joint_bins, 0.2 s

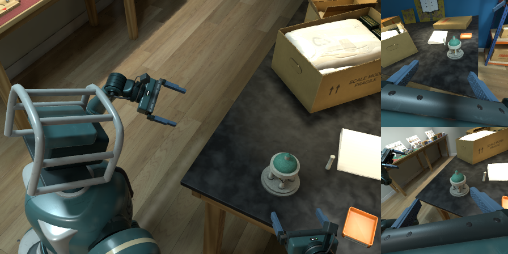R joints 34 57 1 93 -64 81 -44, 492 -318 248, 40 85 -33, 90 -43 -2, 110. L joints 28 45 4 141 -112 78 -9, 422 182 257, 73 -57 -37, -68 -63 -37, 110. Torso joints 260. Base. Camera 5 -593 1141, 34 57 -75, 85 -52 0

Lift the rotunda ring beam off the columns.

128 128 128 128 128 128 128 255 128 128 128 128 128 128 128 255 128 137 109 135
